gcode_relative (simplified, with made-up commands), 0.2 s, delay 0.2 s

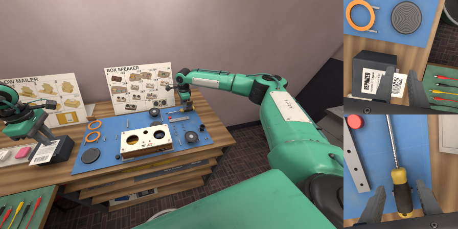R 691 -292 64, 0 -7 -100, 100 -8 0, 48. L 538 343 182, -1 0 -100, -100 8 1, 22. Base. Camera 134 -25 576, 68 -23 -70, -31 -95 0

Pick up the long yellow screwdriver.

T1 G91 G1 X0.0 Y-0.4 Z-15.4
